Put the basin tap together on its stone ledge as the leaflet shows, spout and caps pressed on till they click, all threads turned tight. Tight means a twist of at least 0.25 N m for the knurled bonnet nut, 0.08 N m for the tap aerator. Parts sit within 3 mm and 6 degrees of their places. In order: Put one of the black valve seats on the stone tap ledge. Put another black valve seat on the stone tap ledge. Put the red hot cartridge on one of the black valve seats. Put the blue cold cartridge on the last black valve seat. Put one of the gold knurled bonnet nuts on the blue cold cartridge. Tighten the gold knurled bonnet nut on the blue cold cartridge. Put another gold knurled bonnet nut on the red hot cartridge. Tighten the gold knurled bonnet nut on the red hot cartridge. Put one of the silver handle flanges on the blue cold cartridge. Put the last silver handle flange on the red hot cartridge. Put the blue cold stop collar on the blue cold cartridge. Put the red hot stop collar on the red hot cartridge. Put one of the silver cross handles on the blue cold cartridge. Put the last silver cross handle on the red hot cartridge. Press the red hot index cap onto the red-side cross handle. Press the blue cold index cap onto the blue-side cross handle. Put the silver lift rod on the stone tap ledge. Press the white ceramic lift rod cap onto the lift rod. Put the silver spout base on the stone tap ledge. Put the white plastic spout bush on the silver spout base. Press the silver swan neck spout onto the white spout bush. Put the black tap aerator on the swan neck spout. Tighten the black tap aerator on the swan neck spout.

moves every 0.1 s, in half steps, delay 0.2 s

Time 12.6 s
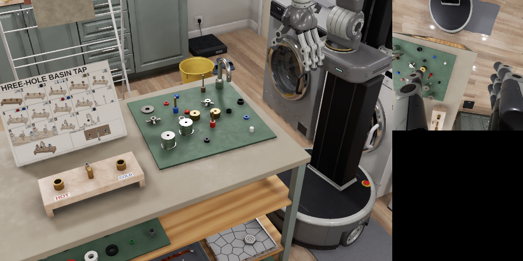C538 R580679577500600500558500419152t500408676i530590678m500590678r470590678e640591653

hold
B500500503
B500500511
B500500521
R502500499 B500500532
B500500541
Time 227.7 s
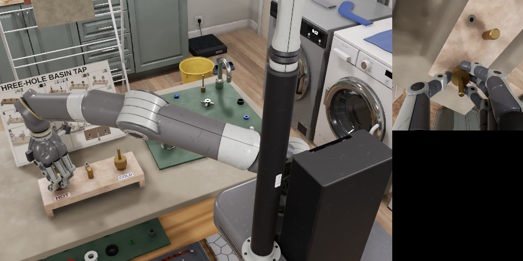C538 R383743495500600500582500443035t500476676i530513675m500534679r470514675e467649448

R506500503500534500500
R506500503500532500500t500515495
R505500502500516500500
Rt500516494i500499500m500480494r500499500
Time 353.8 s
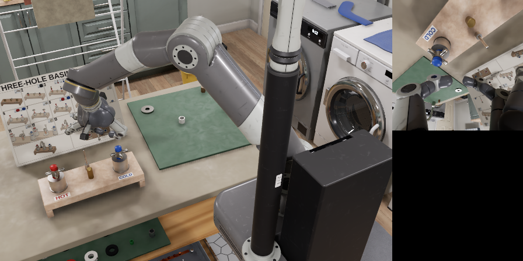C538 R428723528505593535405494530020t500477658i530624657m500521660r470625657e502609465

R599520542491502500500
R599520542491502500500
R600520544491500500500
R600522544491500500500
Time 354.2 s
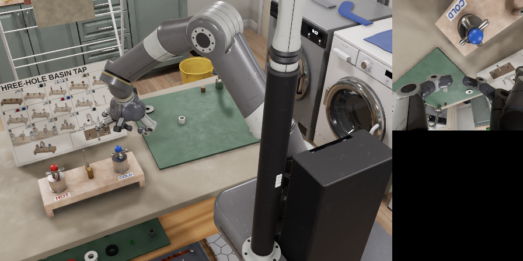C538 R450728538505596529405496531020t500477658i530624657m500521660r470625657e512605470

R600522544492502502500
R599520542492502502500
R599520542491500500500
R600522544491500500500
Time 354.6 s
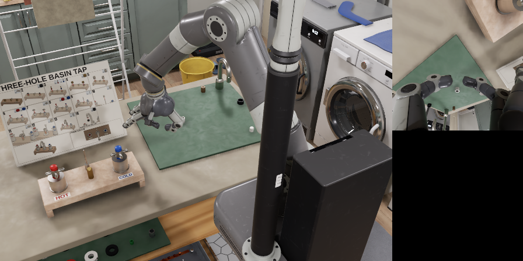C538 R472733547504597523405497531020t500477658i530624657m500521660r470625657e521602476

R599522545492500502500
R598520543492500502500
R599522542491500500500
R600522544491502500500
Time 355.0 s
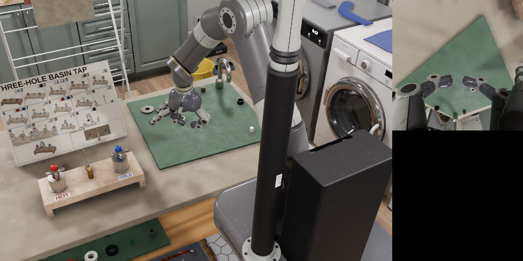C538 R494738557503599516405498531020t500477658i530624657m500521660r470625657e529603484

R600522544492502502500
R600522544492500502500
R600520544492500502500
R598522543492500502500
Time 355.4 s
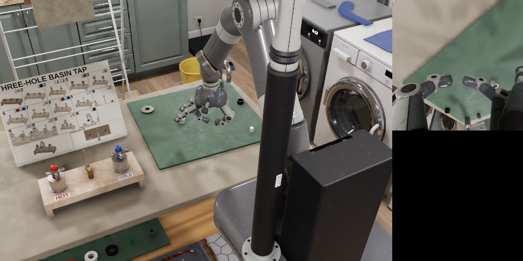C538 R516743567502600510405499531020t500477658i530624657m500521660r470625657e538606494

R598522543494500501500
R597522542494500501500
R589522539494502501500
R562524528496502500500
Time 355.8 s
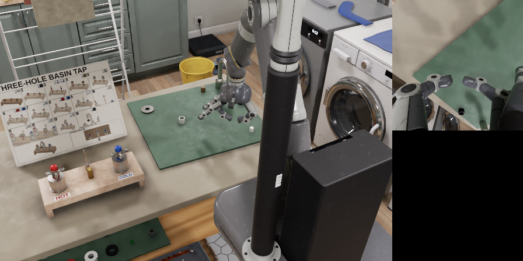C538 R538748577500600504405499531020t500477658i530624657m500521660r470625657e547611504

R535522515497500499500
R514512506
hold
R500500500
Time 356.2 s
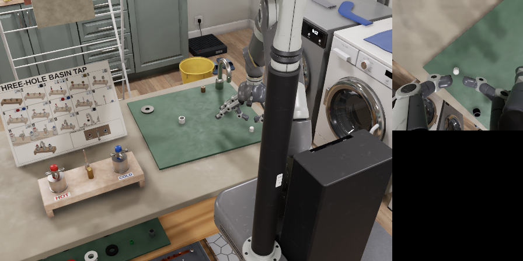C538 R550753582500600500405500531020t500477658i530624657m500521660r470625657e552616510

hold
hold
hold
hold
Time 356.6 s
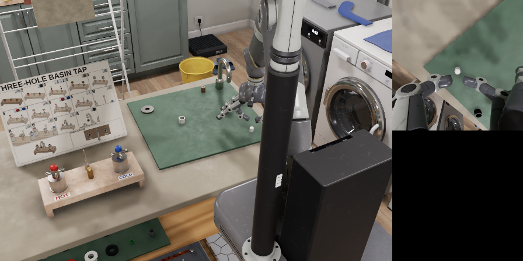C538 R550753582500600500405500531020t500477658i530624657m500521660r470625657e552616510

R500508500
R500520500
R497530499
R497534499
R498528501
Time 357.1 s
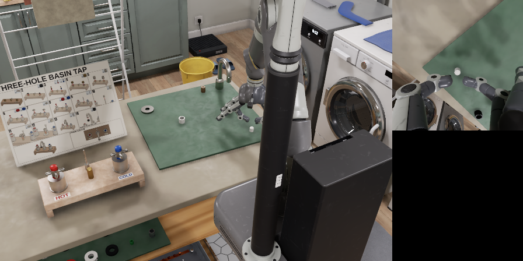C538 R550756582500600500405500531020t500477658i530624657m500521660r470625657e551618512

R500520500
R502510499
hold
R499500498
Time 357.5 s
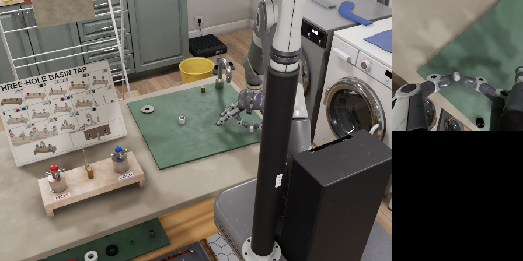C538 R550761582500600500405500531020t500477658i530624657m500521660r470625657e551620515

Rt500506500m500496500
hold
Rt500506500m500495500
Rt500504500m500495500
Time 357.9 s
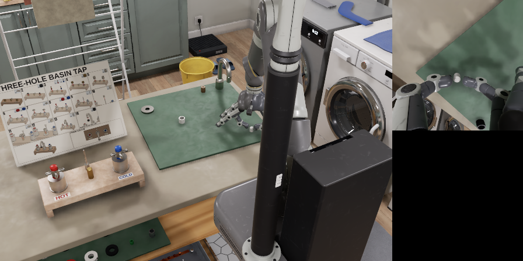C538 R549761582500600500405500531016t500479658i530624657m500519660r470625657e551620515

Rt500503500m500495500
Rt500499500m500499500
Rt500502498i500498502m500494497r500497502
Rt500507495i500494505m500487493r500494505
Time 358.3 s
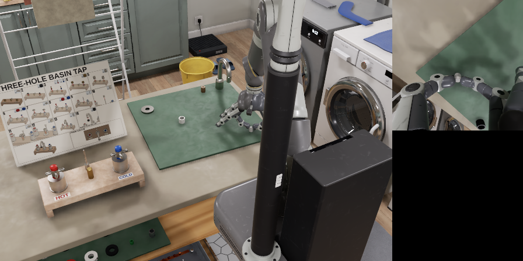C538 R549761582500600500405500531008t500483658i530624657m500515660r470625657e551620515

Rt500511493i500493506m500483489r500493506
Ri500492506r500492506
Rt500512493i500492506m500481489r500492506
Ri500492506r500492506
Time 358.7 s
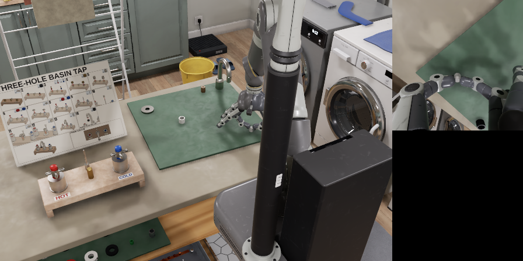C538 R549761582500600500405500531008t500483658i530619662m500514660r470619662e551620515

Ri500492505r500492505
R500498500i500492505r500492505
R498486501i500492505r500492505
R492470498i500492505r500492505
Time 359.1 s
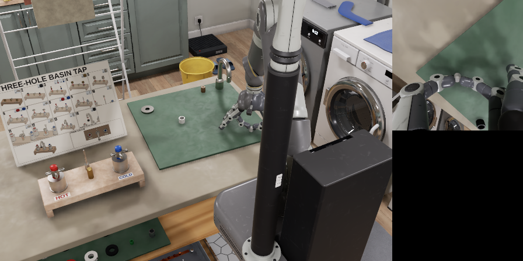C538 R549761582500600500405500531008t500483658i530609669m500514660r470608669e551620514

R470456486i500492504r500492504
R444450475
R421456467t500513492i500495502
R410470459i500496502r500497501
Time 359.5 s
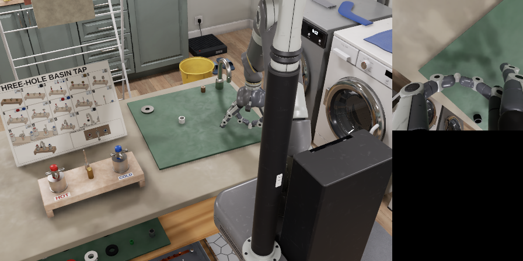C538 R545754580500600500405500531008t500483659i530599674m500514660r470599675e549614508

R406476459
R406476459
R405474458498502501500
R406474459
